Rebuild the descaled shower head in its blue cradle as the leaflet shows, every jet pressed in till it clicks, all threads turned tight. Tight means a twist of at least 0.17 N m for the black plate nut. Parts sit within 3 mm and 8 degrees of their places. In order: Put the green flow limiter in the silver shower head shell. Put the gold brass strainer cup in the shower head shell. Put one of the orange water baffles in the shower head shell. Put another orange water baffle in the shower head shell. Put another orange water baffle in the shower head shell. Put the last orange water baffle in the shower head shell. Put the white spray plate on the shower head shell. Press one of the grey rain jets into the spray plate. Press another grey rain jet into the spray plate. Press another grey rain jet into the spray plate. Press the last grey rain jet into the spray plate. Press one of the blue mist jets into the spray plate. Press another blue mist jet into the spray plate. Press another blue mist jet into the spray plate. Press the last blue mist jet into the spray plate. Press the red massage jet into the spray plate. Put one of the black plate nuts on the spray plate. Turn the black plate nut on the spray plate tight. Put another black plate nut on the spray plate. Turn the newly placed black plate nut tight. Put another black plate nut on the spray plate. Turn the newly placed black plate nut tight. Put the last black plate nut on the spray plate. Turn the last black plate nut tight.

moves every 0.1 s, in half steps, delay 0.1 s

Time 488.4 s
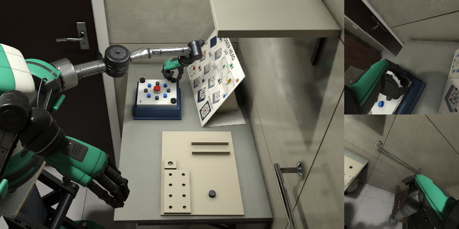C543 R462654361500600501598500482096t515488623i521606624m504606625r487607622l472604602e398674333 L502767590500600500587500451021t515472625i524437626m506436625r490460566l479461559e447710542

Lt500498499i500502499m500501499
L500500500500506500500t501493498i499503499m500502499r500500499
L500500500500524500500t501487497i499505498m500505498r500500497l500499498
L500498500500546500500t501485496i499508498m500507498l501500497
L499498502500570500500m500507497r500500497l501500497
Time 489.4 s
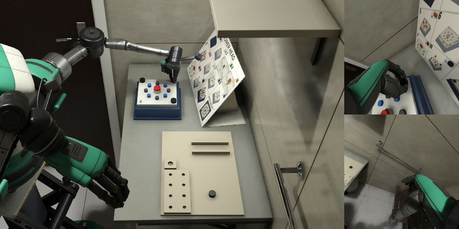C543 R462654361500600501598500482096t515488623i521606624m504606625r487607622l472604602e398674333 L502767590500600500499500400017t516470624i524439626m506438625r491460559l479461554e417706567

L500500500498608499500
L498500499498608499500
Re498500499 L498500499498604499500r499499498l500499499e429510516
L500500500497600501500
L501500498497594501500
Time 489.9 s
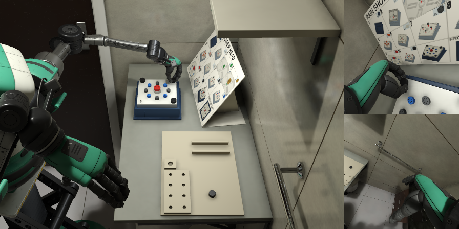C543 R462654361500600501598500482096t515488623i521606624m504606625r487607622l472604602e398674333 L501767589499600500417499444017t516470624i524439626m506438625r490458557l478459552e397707573

L500500500498588499500t499486496r500498499l500499499
L500500500498584499500
L499500502497582501500
L499500502497582501500
L500500500497586501500
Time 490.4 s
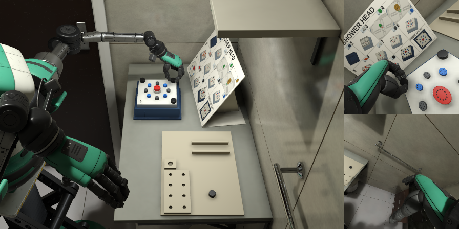C543 R462654361500600501598500482096t515488623i521606624m504606625r487607622l472604602e398674333 L501767589499600500402499519017t516470624i524439626m506438625r490457556l478458551e399707573

L500500500497594501500
L500500500497594501500
L500498500498578499500
L501498498501554498500
L501498498500528500500
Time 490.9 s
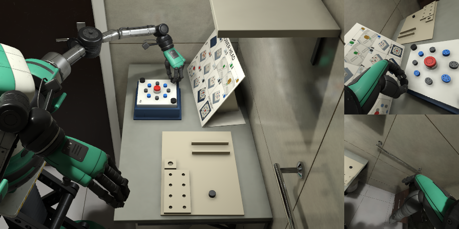C543 R462655361500600500598500482096t515488623i521606624m504606625r487607622l472604602e398674333 L501767589500600500438500579017t515470624i524439626m506438625r490457556l478458551e422706565

hold
L498498499500500500500
hold
hold
hold
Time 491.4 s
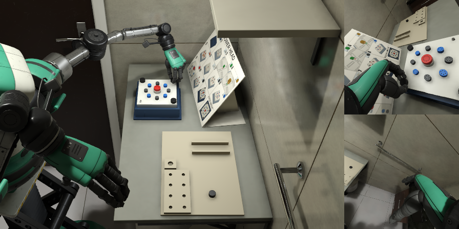C543 R462654361500600500598500482096t515488623i521606624m504606625r487607622l472604602e398673333 L501767589500600500441500581017t515470624i524439626m506437625r490457556l478458551e424707564

L500498500t500491498i499504499m500505498
L500498500500494500500t500499500i500501500m500501500
L500496500500476500500t500501500i500499500m500499500
L499496502502454501500t500501500i500498500m500498500
L499498502502428501500t500501500i500498500m500498500
L499500502501410498500t500502500i500498500m500498500
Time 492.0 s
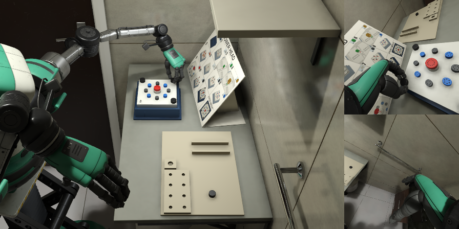C543 R462654361500600501598500482096t515488623i521606624m504606625r487607622l472604602e398673333 L501767589498600500418499558022t515472625i525436626m507435626r490457556l478458551e411706570

L500498500501408498500t500506499i500491499m500494499r500502502l500501502
Re498500499 L501498498501412498500t500504500i499491499r500501504l501502503e433512513
L501498498501416498500r500502507l501502506
L503498499501416498500i499499500m500499500l500501503
L500500500501416498500i500502500r500500504
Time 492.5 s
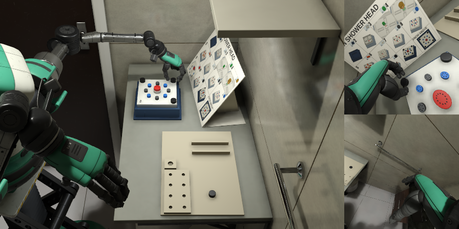C543 R462654361500600501598500482096t515488623i521606624m504606625r487607622l472604602e398673333 L501767589499600499402499482034t515477625i524427625m507429625r490459562l479460556e395707573

L500500500501410498500r500500502l500500502
L499500502502406501500r500500502
L502498501502402501500
L502500501503396499500r500500502l500500502
L502500501503394499500r500501501
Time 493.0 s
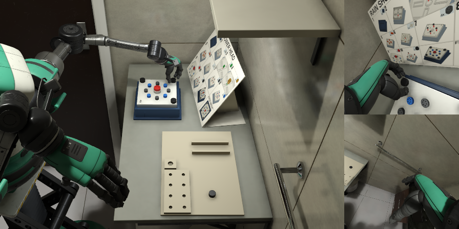C543 R462654361500600500598500482096t515488623i521606624m504606625r487607622l472604602e398673333 L502766589501600499450500413033t515477625i524429625m507429625r490459565l478460558e404706572

L502500501502394501500l501500501
L500500500501394503500e602492460
L498500499501394503500
L500496500502394501500
L498500499501394503500
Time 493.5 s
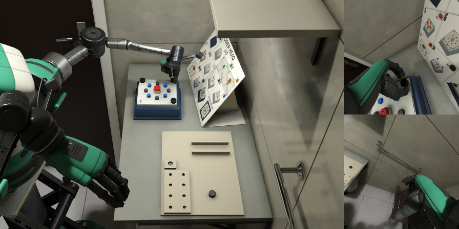C543 R462654361500600500598500482096t515488623i521606624m504606625r487607622l472604602e397673333 L502766590501600500543500410033t515477625i524429625m507429625r490460566l479460559e428705561

L499500497499408502500
L497500496500430500500
L497500498500458500500
hold
hold
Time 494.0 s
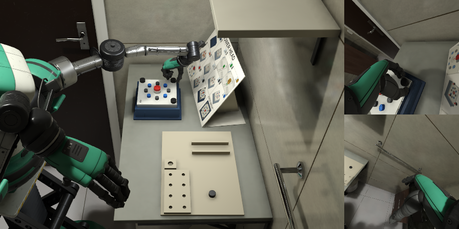C543 R462655361500600500598500482096t515488623i521606624m504606625r487607622l472604602e397673333 L502767589500600500584500445033t515477625i524429625m507429625r490460566l479460559e443708547

hold
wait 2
L500500500t500495499i500503500m500504500
L500502500500502500500t500494499i500504500m500505500
Lt500495500i500504500m500505500
L500502500500502500500t500497500i500504500m500505500
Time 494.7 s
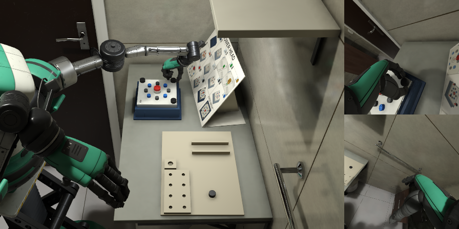C543 R462654361500600501598500482096t515488623i521606624m504606625r487607622l472604602e397673333 L502767589500600500583500444025t515473624i524432625m507433625r490460566l479460559e443708548

L500500500500504500500t500502500i500504500m500505500
Li500504500m500505500
L499500502500502500500i500505500m500499500
L500500500500506500500i500505500
L500500500500524500500i500501500m500501500e477488529
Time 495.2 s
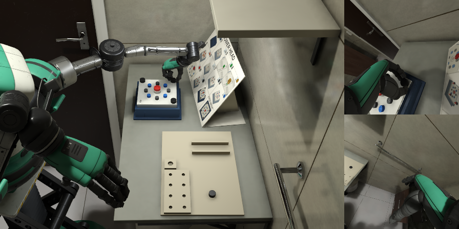C543 R462654361500600501598500482096t515488623i521606624m504606625r487607622l472604602e398673333 L501767590500600500581500442022t515474624i524438626m507437625r490460566l479460559e442708549

L500498500500546500500t501495499i499502499m500505499
L500498500500572500500t501490498i499504498m499507498r500500497l500500497
L500500500498592499500t501488497i499505498m499507497
L500500500497602501500t500490498m500505498r500500497
L500498500499604502500t500489497r500500497l501500498
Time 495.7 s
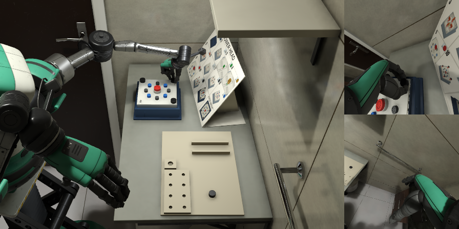C543 R462654361500600501598500482096t515488623i521606624m504606625r487607622l472604602e398673333 L502767590500600500535500406018t516472624i524439625m506439625r490460563l479460557e423705564

L501498498500604500500t499488497i499505498m500505498l501499498
L499500497498604499500t499487497i499506498r500500497l500499498
L498500499498604499500r500500497l500500498
L498500499497604501500l500500498
Re498500499 L497500501497600501500t499489497r500499498l500499498e439510512
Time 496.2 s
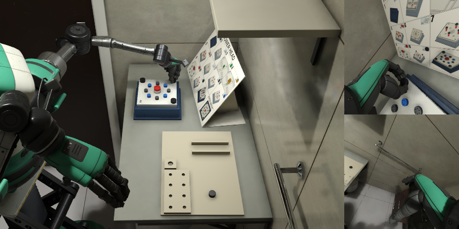C543 R462654361500600501598500482096t515488623i521606624m504606625r487607622l472604602e398673333 L502767589500600500443500418017t516471624i524439625m506438625r490460559l479460554e401706572

L499500502498596499500
L500500500498592499500
L499500502498586499500t498489497m500507497r499499499l500499499
L499500502497582501500
L499500502497582501500
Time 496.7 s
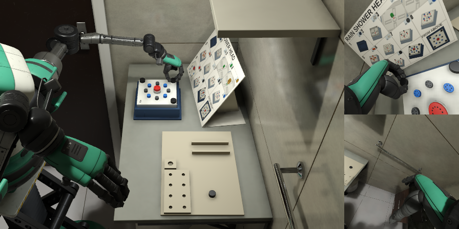C543 R462654361500600501598500482096t515488623i521606624m504606625r487607622l472604602e397673333 L501767589499600500401500488017t515471624i524439625m506438625r490459557l478458552e396707573

L499500502497584501500r500499499
L499500502497590501500
L499500502497594501500
L499498502497586501500
L499496502498568499500
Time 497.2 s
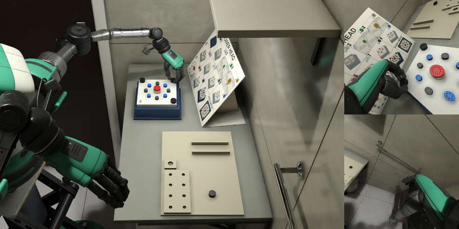C543 R462654361500600501598500482096t515488623i521606624m504606625r487607622l472604602e397673333 L501767589499600500423499563017t515470624i524439625m506438625r490458556l478458551e416706568

L500498500498542499500
hold
hold
hold
hold
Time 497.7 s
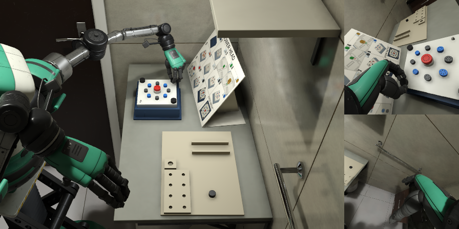C543 R462654361500600501598500482096t515488623i521606624m504606625r487607622l472604602e397673333 L501767589500600500441500581017t515470624i524439625m506438625r490458556l478458551e424707564

L501498498
Lt499494498i499503499m500504498
L500496500t500499500i500501500m500501500
L499496502500488500500t500501500i500499500m500499500
L499496502500468500500t500501500i500498500m500498500
L498496503500444500500t500501500i500497500m500498500
L498498503500418500500t500502500i500497500m500497500
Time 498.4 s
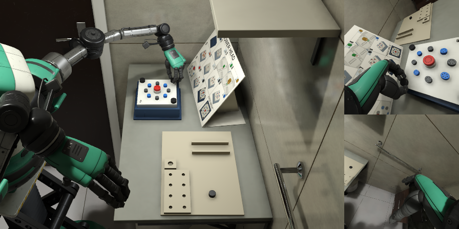C543 R462655361500600501598500482096t515488623i521606624m504606625r487607622l472604602e397673333 L501767590499600500429499570022t515473624i524437625m506436625r490458556l478458551e414706568

L497498501501406498500t500504500i500493500m500494500r500501502l500501501
L499498497501408498500i499493500r500502506l501503503e417512518
L502498497501412498500i499495500l500501503
L504498497501416498500i500499500l501501505
L503498499501416498500i500501500r500500502l500501504
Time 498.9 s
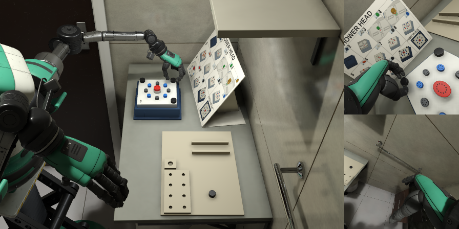C543 R462655361500600501598500482096t515488623i521606624m504606625r487607622l472604602e398674334 L501767590499600499400499497032t515476624i524428625m506430626r490460562l478460554e395707573

L500500500501414498500r500500502l500501504
L499500502502410501500r500500502l500501502
L502500501502406501500r500500502
L502500501502400501500r500500502l501500501
L502500501503396499500
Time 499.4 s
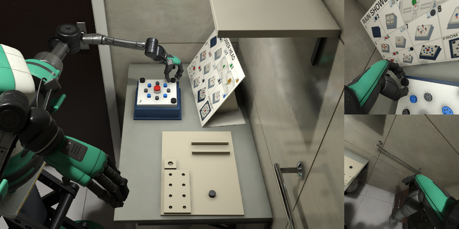C543 R462654361500600500598500482096t515488623i521606624m504606625r487607622l472604602e398674334 L501766589500600499434500425032t515477624i524430625m506429626r490460565l478461559e401706572

L500500500502396501500e583496478
L499502502502396501500
L500500500501396503500e601490458
L498502499501396503500
L500494500502396501500
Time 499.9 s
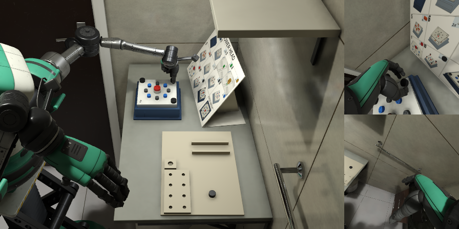C543 R462655361500600500598500482096t515488623i521606624m504606625r487607622l472604602e397673333 L502767590501600500522500402032t515477624i524430625m506429626r490460566l479461559e425705563

L497500496501402503500
L497500496499422502500
L498498499500446500500
L497498501500474500500
hold
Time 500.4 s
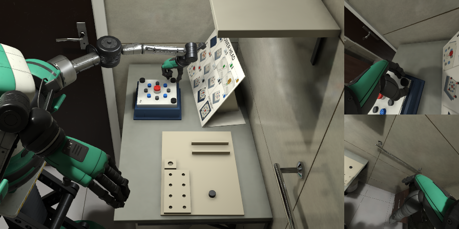C543 R462654361500600500598500482096t515488623i521606624m504606625r487607622l472604602e397673333 L502767590501600500580499439032t515477624i524430625m506429626r490460566l479461559e441708550

hold
L500500500
Lt500496500i500504500m500505500
L500502500
L500502500502502501500t500496500i500504500m500505500
L500502500t500497500i500504500m500506499
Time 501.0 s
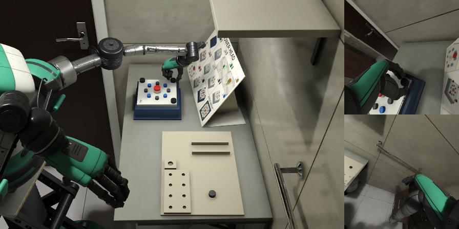C543 R462654361500600501598500482096t515488623i521606624m504606625r487607622l472604602e397673333 L502767589500600500580500440025t515473624i524433625m506434626r490460566l479461559e441708550

L500500500500504500500t500497500i500504500m500505500
Lt500497500i500505500m500501500
Lt500501500i500505500m500499500
L500500500500502500500t500498500i500501500m500502499
L500500500500512500500t501491498i499503499m500507498r500500499l500500499
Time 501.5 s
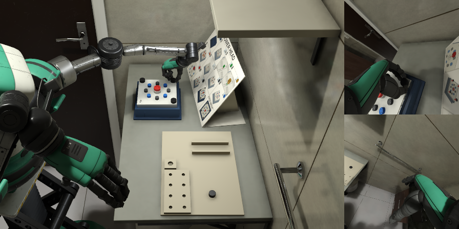C543 R462654361500600501598500482096t515488623i521606624m504606625r487607622l472604602e397673333 L501767590500600501578500438021t515472624i524437626m506436626r490460566l479461559e440708550

L500500500500532500500t502485496i499506498m500509497r500500497l500500497
L500500500498554499500l501500497e450484548
L499500502497574501500t501486496i499507497r500500497
L499500502499590502500m500508497r500500497l501499498
L499500502500596500500t500485496i498507498l500500498
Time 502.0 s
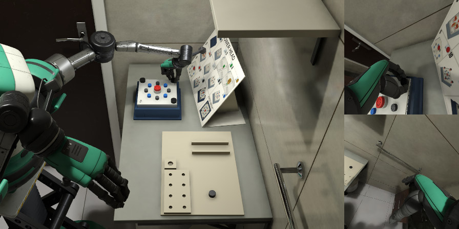C543 R462654361500600501598500482096t515488623i521606624m504606625r487607622l472604602e397673333 L501767590500600500543500410017t516471624i524438625m506439625r490460562l479461556e426705562

L500500500498596499500t500483495i498508498r500500497l500500498
L500500500498596499500t500481494i498509498m500508497l500500498
L500500500498596499500t500480494i499510497m500509497r500499497l500499498
L500500500497596501500l500499498
L500500500500590500500t497480493l500499498
